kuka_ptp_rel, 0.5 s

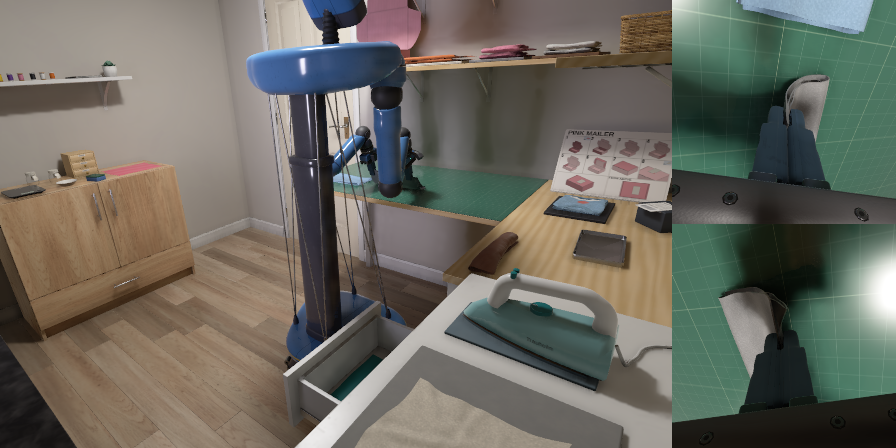R joints -23 3 124 -7 -110 -72, 454 -82 879, 31 1 -95, -95 -3 -31, 3. L joints -15 -1 128 -6 -108 -77, 451 136 878, 34 1 -94, 94 2 34, 5. Torso joints 624. Base. Camera -1177 -1094 1380, 68 64 -36, 66 -75 -6

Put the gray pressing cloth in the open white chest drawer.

R: PTP_REL {A1 0.02, A2 1.69, A3 5.78, A4 -3.06, A5 -1.52, A6 -0.75}
R: GRIP(0.0)
L: PTP_REL {A1 -0.97, A2 3.48, A3 4.32, A4 -1.46, A5 -3.26, A6 -1.01}
L: GRIP(6.6)
